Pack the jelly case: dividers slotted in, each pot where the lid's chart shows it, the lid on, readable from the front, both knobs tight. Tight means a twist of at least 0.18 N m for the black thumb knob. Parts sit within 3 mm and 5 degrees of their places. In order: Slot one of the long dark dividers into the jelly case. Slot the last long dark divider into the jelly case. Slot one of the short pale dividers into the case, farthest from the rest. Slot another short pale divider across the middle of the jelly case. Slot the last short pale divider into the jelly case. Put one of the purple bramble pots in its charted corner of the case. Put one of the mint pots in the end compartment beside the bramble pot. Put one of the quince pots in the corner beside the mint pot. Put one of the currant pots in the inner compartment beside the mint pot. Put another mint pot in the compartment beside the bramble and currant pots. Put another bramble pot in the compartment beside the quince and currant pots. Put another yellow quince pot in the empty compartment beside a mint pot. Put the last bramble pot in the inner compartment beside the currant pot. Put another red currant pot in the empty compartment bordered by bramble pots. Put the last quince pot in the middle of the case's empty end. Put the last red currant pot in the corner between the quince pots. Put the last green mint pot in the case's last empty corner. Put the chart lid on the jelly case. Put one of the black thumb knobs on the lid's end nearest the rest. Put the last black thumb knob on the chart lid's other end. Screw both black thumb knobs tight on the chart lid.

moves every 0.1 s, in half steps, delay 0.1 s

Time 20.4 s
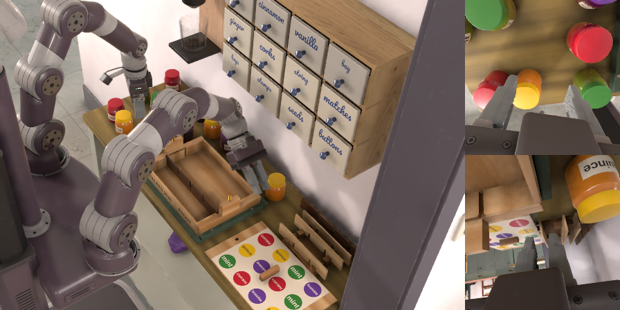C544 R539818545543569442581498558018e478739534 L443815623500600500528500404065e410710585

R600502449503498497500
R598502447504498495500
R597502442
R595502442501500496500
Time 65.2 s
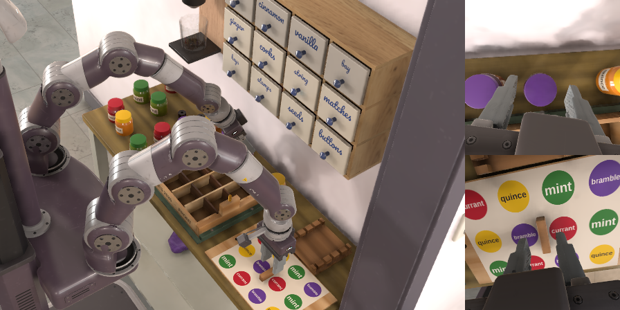C544 R541827492501600500559500419036e492720488 L524819593547586519537500407065e443727571

L498522499
hold
hold
hold
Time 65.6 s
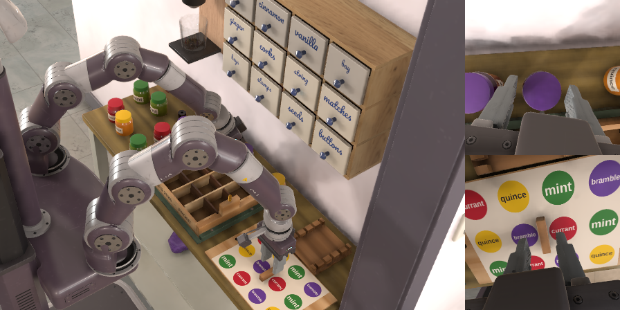C544 R541827492501600500559500419036e492720488 L525825593547586519537500407065e445730572

hold
L498500501500500500460
L498500501500500500460
L498498499501500498460
L498498499501500498490
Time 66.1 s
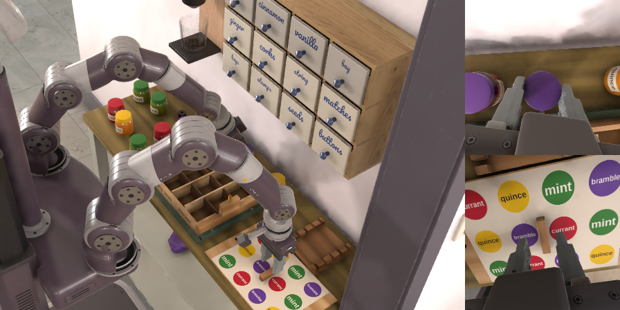C544 R541827492501600500559500419036e492720488 L525825593547586519537500407047e445730572

L498498499500500500490
L498498499500500500490
L498490499
L498474501
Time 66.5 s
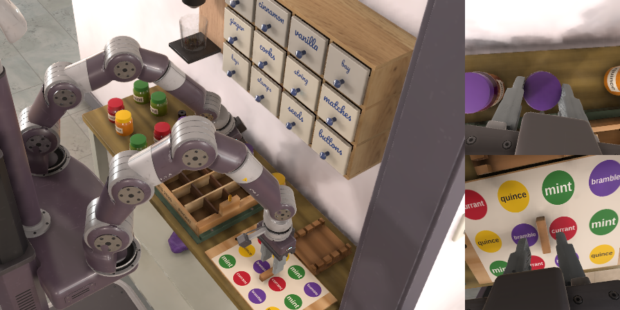C544 R541827492501600500559500419036e492720488 L525825593547586519537500407047e445730572

L496452491500506500500
L494430469500512500500
L490430445500522500500
L490452426500530500500
